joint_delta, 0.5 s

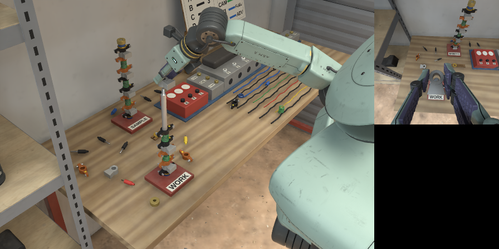R joints 70 111 -60 107 -82 77 34, 768 -39 1127, 63 14 -76, 22 -97 0, 29. Torso joints 612. Base. Camera -7 503 1674, 62 -50 -61, -63 -78 0

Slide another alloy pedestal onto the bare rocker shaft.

R508478473537471475519494 B500500500
